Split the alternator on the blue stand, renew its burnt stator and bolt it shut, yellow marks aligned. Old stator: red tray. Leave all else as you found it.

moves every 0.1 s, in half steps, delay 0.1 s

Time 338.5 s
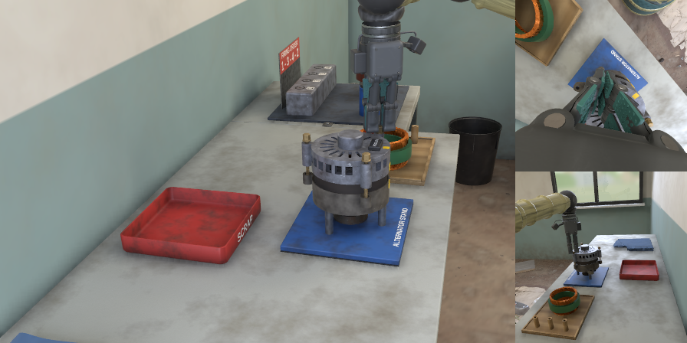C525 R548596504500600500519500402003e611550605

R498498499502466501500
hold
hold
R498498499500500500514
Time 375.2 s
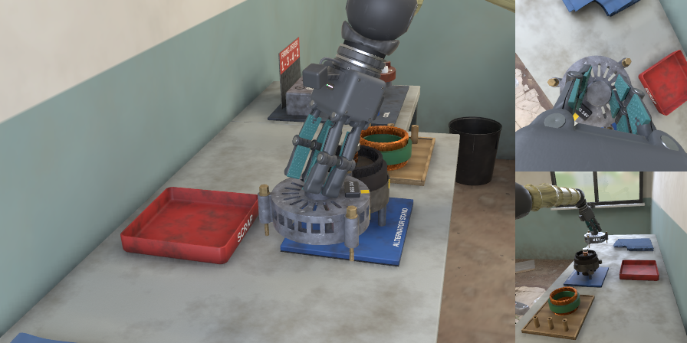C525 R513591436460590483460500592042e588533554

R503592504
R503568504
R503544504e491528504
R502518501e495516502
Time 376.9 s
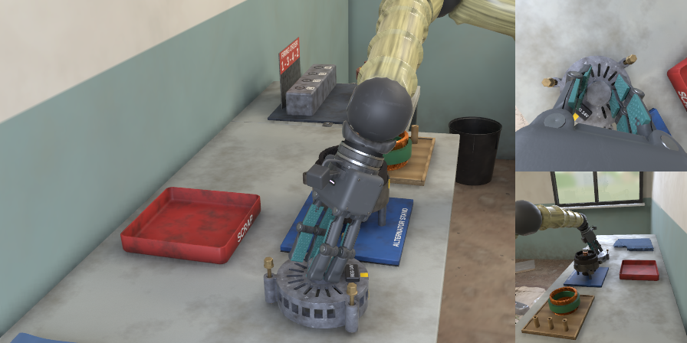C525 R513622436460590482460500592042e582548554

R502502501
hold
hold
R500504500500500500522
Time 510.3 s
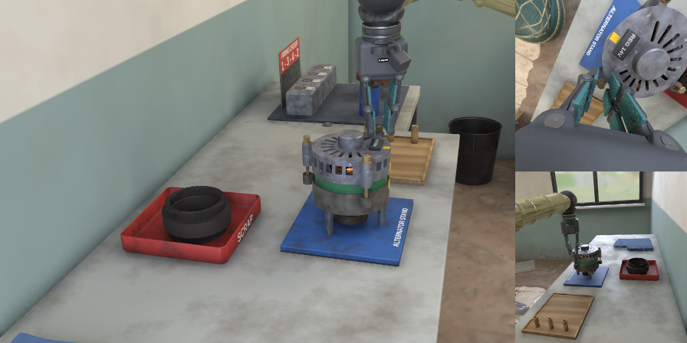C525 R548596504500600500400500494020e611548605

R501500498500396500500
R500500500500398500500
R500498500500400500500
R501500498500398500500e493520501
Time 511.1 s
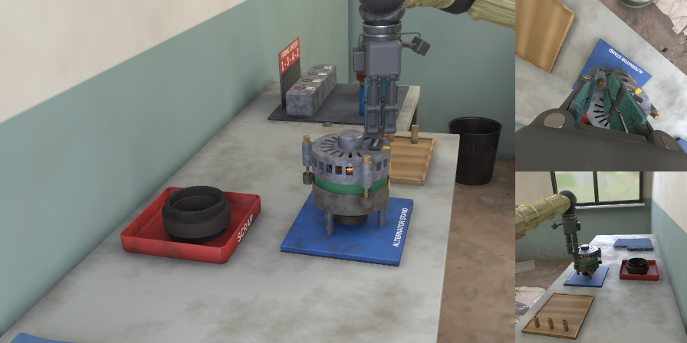C525 R548595504500600500503500400020e609556605

R501502498502434501500
R500498500502462501500
R501498498
hold
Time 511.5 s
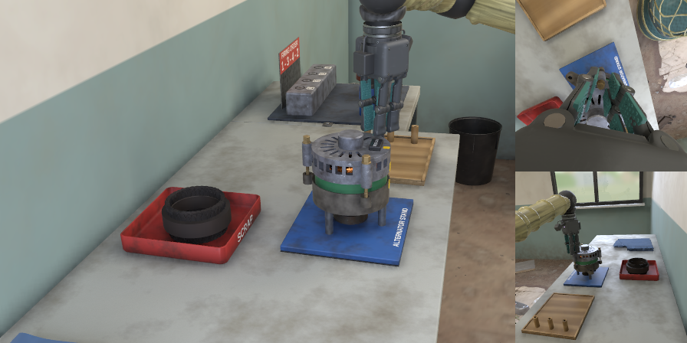C525 R548595504500600500550500414020e608559605

R500500500500500500480
hold
hold
hold
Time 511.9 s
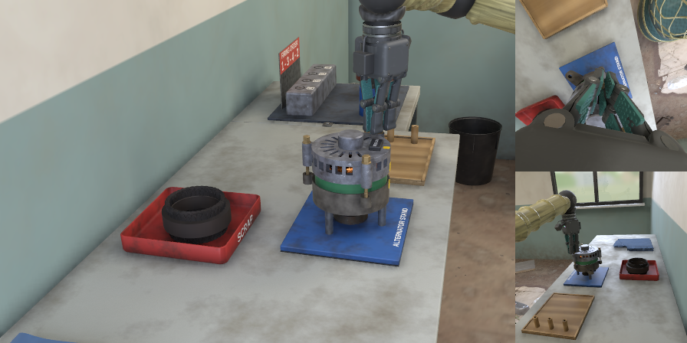C525 R548595504500600500551500414006e608559605

R503498499500506500500
R503498499500540500500
R503498499500578500500e503492499
R503498499501596498500
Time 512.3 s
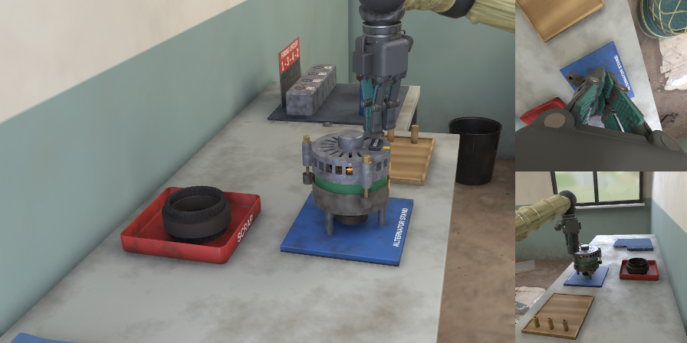C525 R548596504500600500540500408003e609558605

R503498499501600498500
R503498499500604500500e506482501
R503498499500602500500
R503498499500602500500
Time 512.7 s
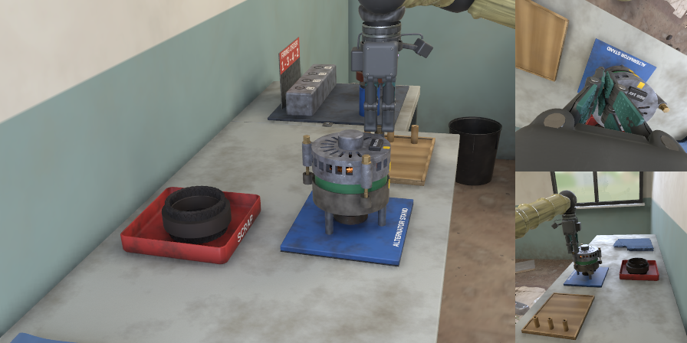C525 R548596504500600500468500405003e609555605

R503498499500602500500e506484501
R503500499500602500500
R503500499500604500500
R503500499500608500500e505482498
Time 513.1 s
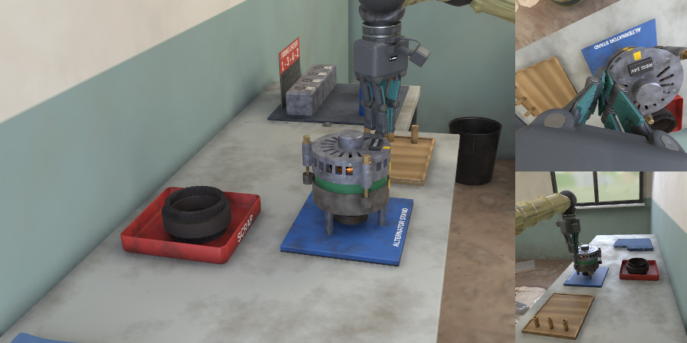C525 R548596504500600500412500453003e611551605

R503498499500608500500
R503498499500606500500
R503500499500606500500e507484499
R503500499500608500500
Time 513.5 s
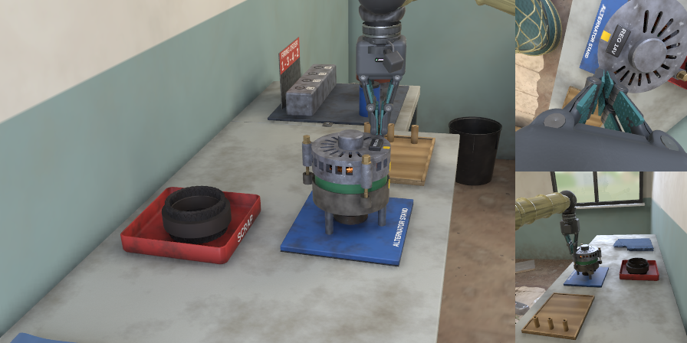C525 R548596504500600500402500521003e612546605

R503500499500608500500
R503500499500608500500
R503500499500606500500e508480497
R503500499500608500500
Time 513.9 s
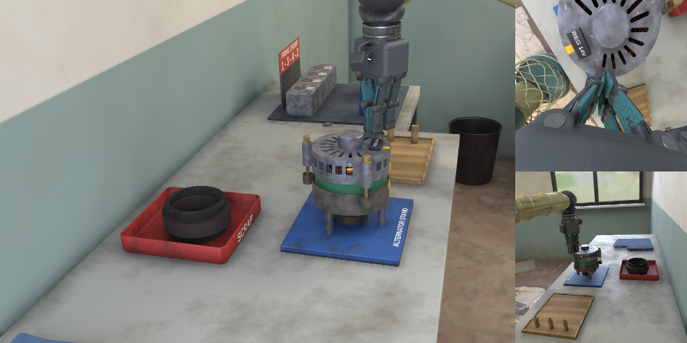C525 R548596504500600500455500589003e614542604

R503500499500608500500
R503500499500608500500e509476496
R503500499500606500500
R503500499500606500500
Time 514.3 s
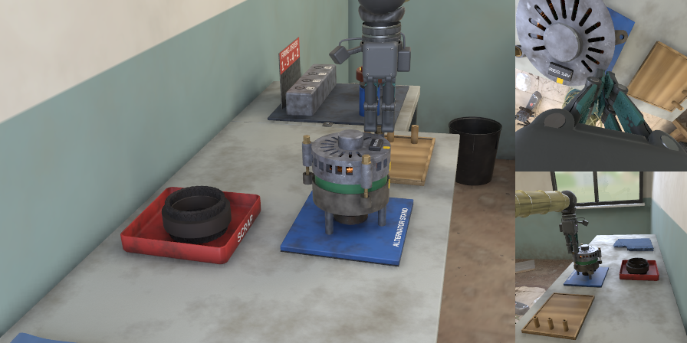C525 R548596504500600500533500594003e615537603

R503500499500608500500e508474493
R501500498500608500500
R503500499500594500500
R503500499500562500500
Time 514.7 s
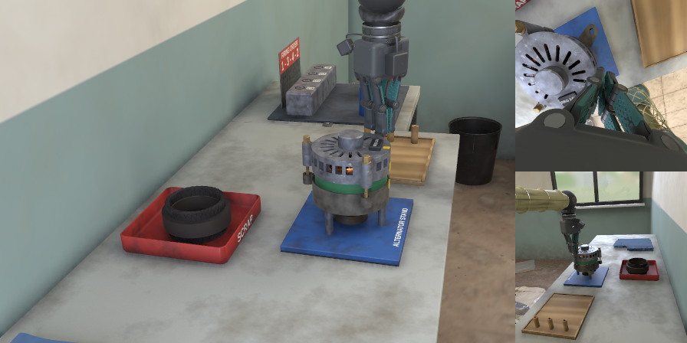C525 R548596504500600500591500542003e617531601

R503500499501532498500
R501500498501514498500
hold
hold
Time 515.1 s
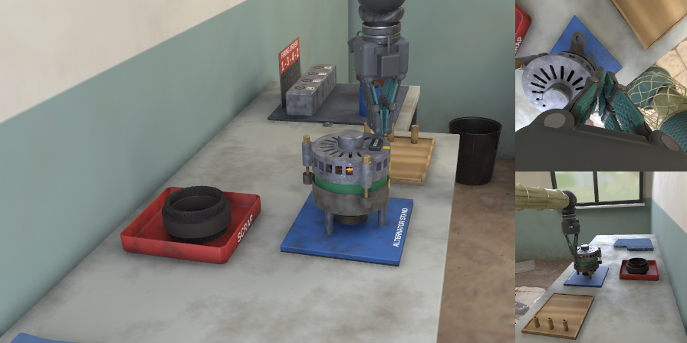C525 R548596504500600500599500514004e618528600

R503500499500500500522
hold
hold
hold
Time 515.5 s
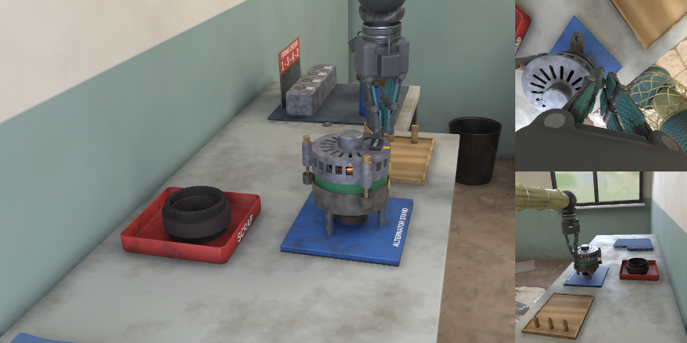C525 R548596504500600500599500514019e618528600

R498492499
R498476499e503498499
R499460497499496502500e504494500
R497448496500488504500e507488499
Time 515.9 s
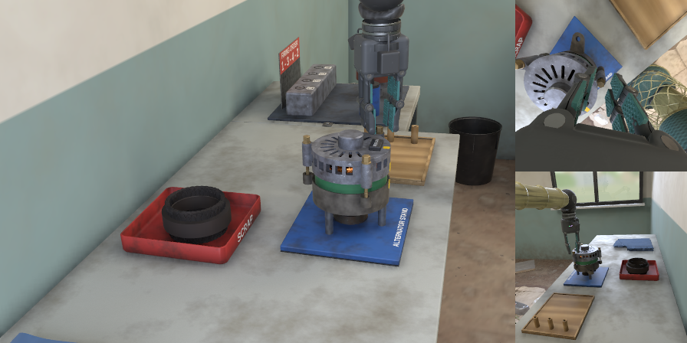C525 R548593504500600500599500513028e619528600

R493444492500472509540
R488452485502448514540
R485460481503432520540
R483464480505426521540
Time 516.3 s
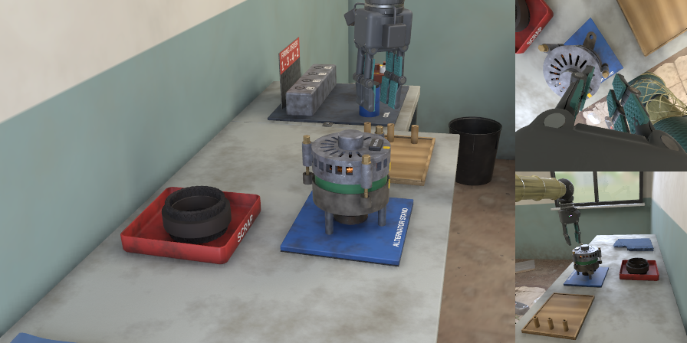C525 R546582502494600499593506535044e620525600

R483464480507426522540
R483464480510428523530e498508504
R483462480514428525500
R482462482517428524500
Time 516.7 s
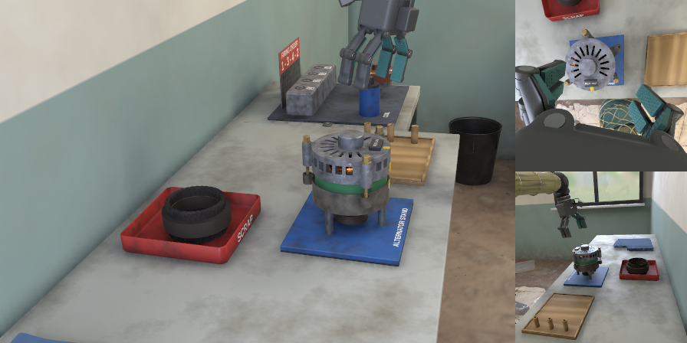C525 R542574498478598497558516580112e620526600

R483462480519428524500
R483466480521432525500
R484470483520442522500
R489476487516458517500
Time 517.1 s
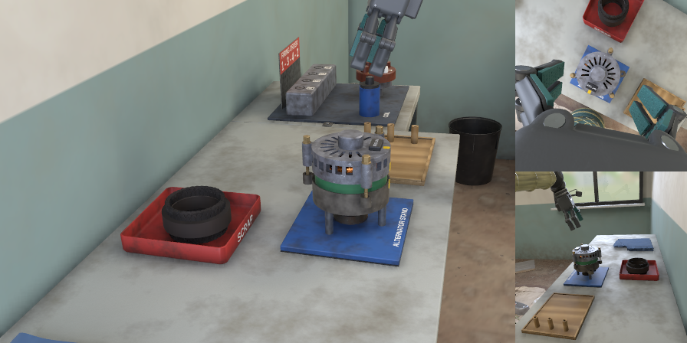C525 R539566494463593494506509599112e620525600

R496484491511476510500
R498494495504490505500
hold
R500500500
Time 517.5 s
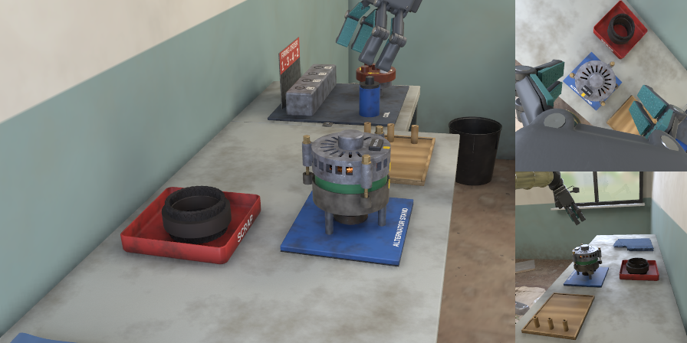C525 R537563492456590494484499599112e620524599

hold
hold
hold
hold
